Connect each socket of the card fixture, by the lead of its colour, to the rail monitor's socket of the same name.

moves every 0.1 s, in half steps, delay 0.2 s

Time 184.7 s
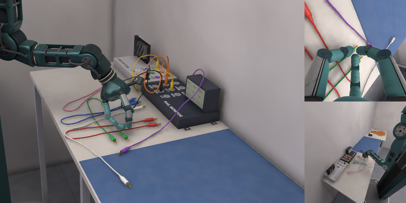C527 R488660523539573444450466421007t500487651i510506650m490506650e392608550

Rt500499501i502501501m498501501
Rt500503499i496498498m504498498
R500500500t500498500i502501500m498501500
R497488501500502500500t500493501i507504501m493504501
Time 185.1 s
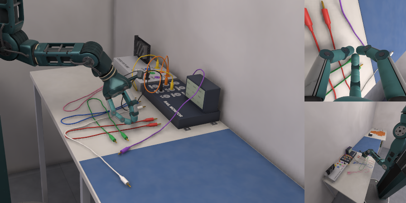C527 R492658527548573452465466413007t500488652i510506652m490506652e393608550

R493472503498506499500t500492501
R484470506498518499500
R475480513497530498500t500498500
R470492514495538497500
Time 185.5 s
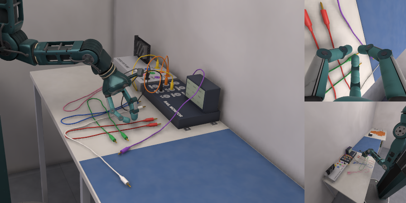C527 R491655527548573451463466414017t500482653i514508652m486508652e392608550

R467504514495540497500t500502500i499499500m501499500
R474514511497532498500t500506500i495497500m504497500
R480520509497522498500
R488518504498512499500t500506500i495497500m505497500
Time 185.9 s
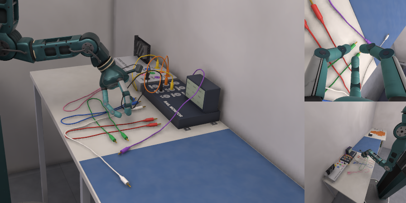C527 R484653530533570437440464429020t500482653i516509653m484509653e389608549

Rt500505500i495497500m505497500
R499502502t500505500i495497500m505497500
Rt500506500i495497500m505497500
Rt500501500i499499500m501500500
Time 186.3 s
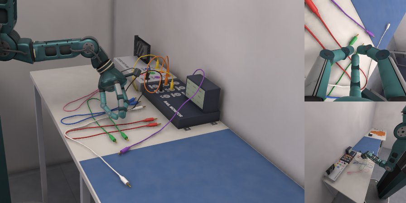C527 R482656530529569434435464434007t500489653i510506653m489506653e388608548

R504504491t500492499i506504499m494503499
R510510478t500489499i508505499m492505499
R512514470501502498500
R513518468t500496500
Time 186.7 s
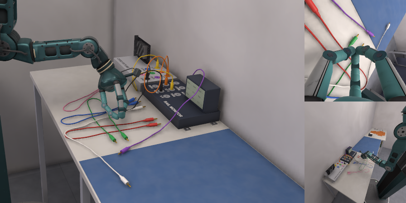C527 R482656530529569434435464434004t500490653i509505653m491505653e388608549

R512520470
R512524474
R509524479
R506524487
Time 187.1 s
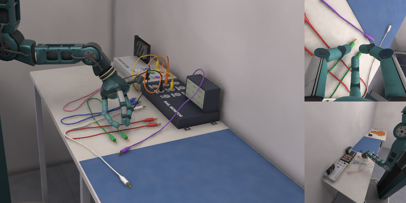C527 R485660523528570434434465434020t500481652i516509653m484509652e391608550

R502520494
R501516498
R500512500
R499508502t500501500i499499500m501500500
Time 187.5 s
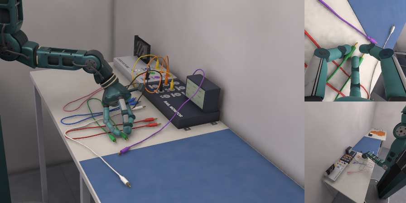C527 R486665520528569434434464434020t500481652i516509653m484509652e393608550

R499506502t500504500i495497500m504498500
R497508501
R498508499t500503501i495497500m504498500
Rt500499501i498499499m501500500
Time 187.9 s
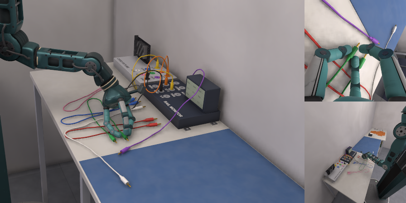C527 R486666520529569434434465434014t500485652i513508653m486508652e393608550

Rt500502499i495497497m504497498
R498508499t500504497i493496495m508496495
hold
Rt500504499i496498498
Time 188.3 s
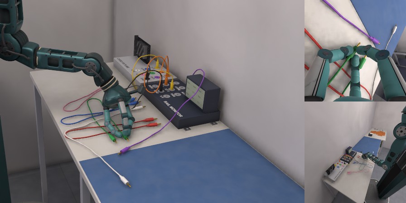C527 R487666520529569434434465434009t500486652i509505652m487507652e393608550

R497500501t500504499m507496497
R497492501
R501482503501498503500i499500500m506496497
R504472505500496500500t500502499i502501502m503498499
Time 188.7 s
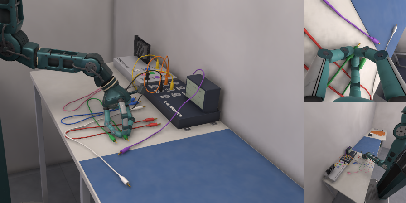C527 R486667520529569434434465434004t500487651i504503649m488507651e393608550

R504476505i503502502m502499499
hold
hold
hold
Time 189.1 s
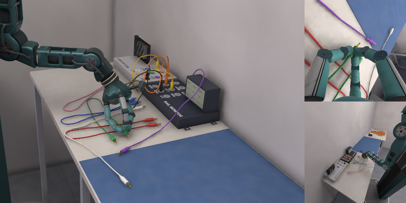C527 R487662521530570435435465433005t500486652i505503650m488507652e393608550

R510486511499486502500
R517474521499472502500
R520478527500464500500
R522486529500458500500
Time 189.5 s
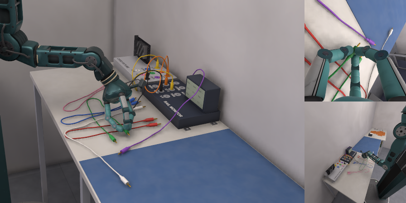C527 R488661522532569436438464430007t500486652i507504650m488507652e393608550

R522490529500450500500
R522492529500444500500
R524494530500440500500t500503499i499499500m503497499
R526492529500434500500t500504498i498499499m504497498
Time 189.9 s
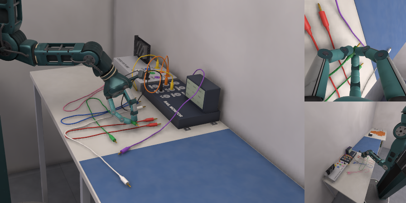C527 R493657530553569451467464413007t500486652i507504650m488507652e392608550

R528492530500430500500i497498498m505496497
R527490532500430500500t500505498m506496497
R527492532500430500500t500505498i497498499m506495497
R530492531500434500500i498499499m506495497
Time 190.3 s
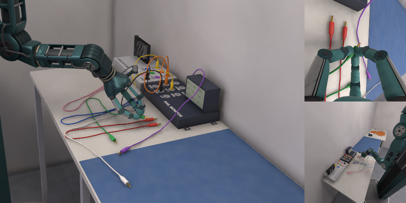C527 R499656536568569477506464407005t500487651i505503650m488507652e397609550

R531490532502438501500t500505498m506495497
R532492535501444503500t500506498i498499499m506495497
R538494537499452502500
R543496537500462500500t500505498i499500500m505496497
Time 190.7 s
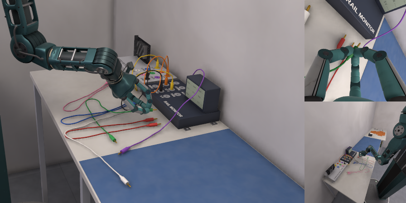C527 R506653545570569516553464423003t500487652i503502649m489507652e414607544

R545498534500478500500t500503498i502501501m503497498
R542502527t500502499m503497499
R536508518i502501501m503497499
R527512513m503497499
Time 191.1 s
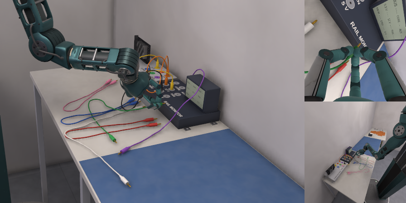C527 R514653552565569531569464437003t500487652i504502649m488507652e425604542

R515514507
R505514503
R500512500502500497500
R498508499503500495500m502498499
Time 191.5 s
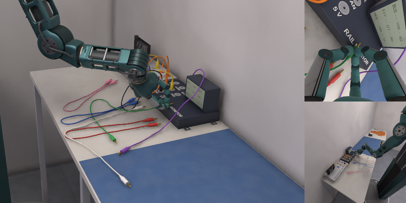C527 R519655555564570532569464438005t500487652i505503650m488507653e431601542

R498506499503500492500t500501500m501499500
R498510499503500492500t500499500m499500500
R498512499504500493500t500498500i501501500m499501500
R498512499503500495500t500497500i502501500m498501500
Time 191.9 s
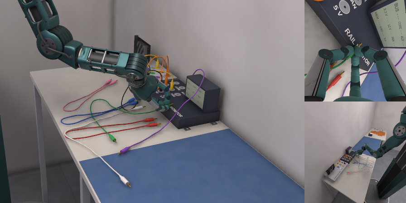C527 R520657555567567533568463437005t500487652i506503650m488507653e430602541

R498514499502500497500t500497500i503502500m497502500
R498512499501502498500t500498500
hold
R497504501500500500500t500501500
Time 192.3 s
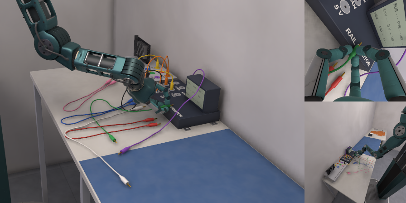C527 R519658555570562535566461436013t500483652i511506651m486508653e428602541

Rt500501500
R500504500i496498498
hold
Ri495497498
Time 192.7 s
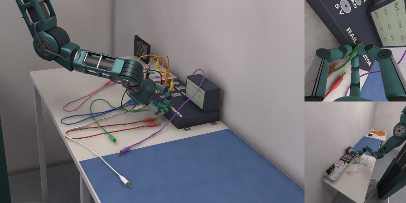C527 R519658555571561535566460436015t500484652i512507651m485509653e428603541

Rt500502500i501501501m503498500
Rt500505500i502501501m505497500
hold
Rt500499500m505497500
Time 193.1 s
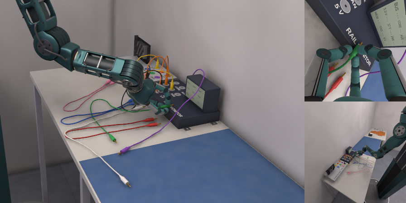C527 R519658555571561535566460436014t500485652i512507652m486508653e428603541

Rt500503498i496497498m505497497
Rt500509495i488493494m512493492
Rt500515492i482489489m517490488
Rt500515492i481489488m517490488
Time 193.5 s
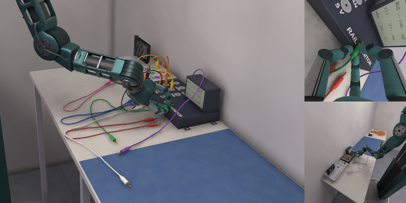C527 R519659555571562535566461436011t500486652i514508652m490506653e428603541

Rt500514493i481489488
Ri482489489m516491489
R500502500
R500500500
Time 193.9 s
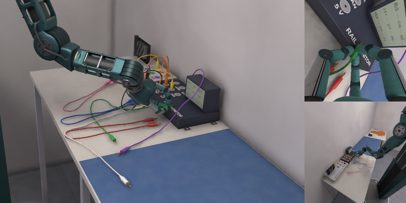C527 R519658555571561535566460436008t500488651i512507651m491505652e428603541

R500498500
R499494502
R500486500
R500470500t500509495i490493494m511494493
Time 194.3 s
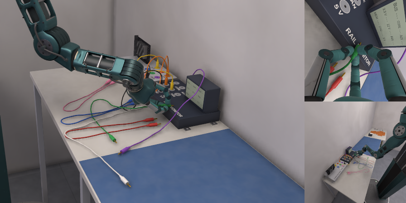C527 R519658555571562535566461436007t500488651i511506651m490506652e427603541

R500454500498500496500i490493495
R497440501486494484500i490493494
R495428504473486468500i490493494
R493418515458476454500i490493494
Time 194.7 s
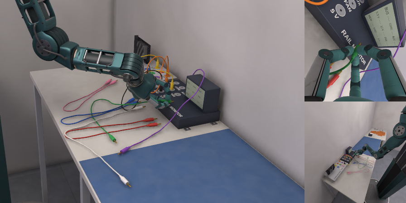C527 R519650555572561534565458437008t500488651i511506651m490506652e425604542

R491418528449468450500i490493494
R491438551443458456500i490493494m511493494
R490462574440450464500i490493494
R489484586439446472500t500510495i489492493m512493493
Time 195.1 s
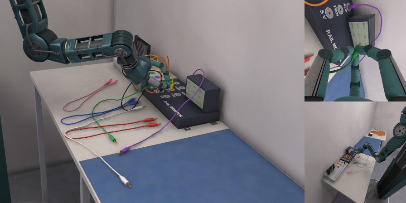C527 R518635558582548531557427463008t500488651i511506651m490506652e417606546

R489496586439444477500t500512494i488491492m514492491
R491502584438444479500t500513493i486490490m516490490
R491502584438444479500t500514493i485489490m517490489
R492502583437444480500m518490488
